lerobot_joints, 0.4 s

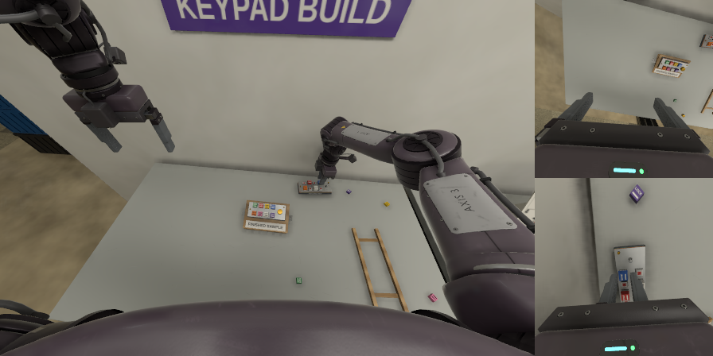R joints 85 17 -124 42 -61 23 32, 631 -244 54, 0 0 -100, -100 0 0, 23. L joints -16 141 35 109 -78 48 137, 431 275 432, 0 0 -100, 0 -100 0, 110. Torso joints 849. Base. Head 0 51. Camera 132 1 694, 62 0 -78, 0 -100 0
{"right_j1.pos": 85.3, "right_j2.pos": 16.6, "right_j3.pos": -124.4, "right_j4.pos": 41.6, "right_j5.pos": -60.7, "right_j6.pos": 22.6, "right_j7.pos": 32.3, "right_grip.pos": 21, "left_j1.pos": -16.4, "left_j2.pos": 141.1, "left_j3.pos": 34.6, "left_j4.pos": 108.5, "left_j5.pos": -78.4, "left_j6.pos": 47.9, "left_j7.pos": 137.3, "left_grip.pos": 100, "t1.pos": 848.9, "forward.pos": 0.0, "left.pos": 0.0, "turn_left.pos": 0.0, "pan.pos": 0.0, "tilt.pos": 51.3}

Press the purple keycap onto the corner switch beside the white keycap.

{"right_j1.pos": 85.9, "right_j2.pos": 18.9, "right_j3.pos": -121.2, "right_j4.pos": 43.1, "right_j5.pos": -63.3, "right_j6.pos": 20.3, "right_j7.pos": 38.9, "right_grip.pos": 27, "left_j1.pos": -16.4, "left_j2.pos": 141.1, "left_j3.pos": 34.6, "left_j4.pos": 108.5, "left_j5.pos": -78.4, "left_j6.pos": 47.9, "left_j7.pos": 137.3, "left_grip.pos": 100, "t1.pos": 848.8, "forward.pos": 0.0, "left.pos": 0.2, "turn_left.pos": 0.0, "pan.pos": 0.1, "tilt.pos": 51.3}
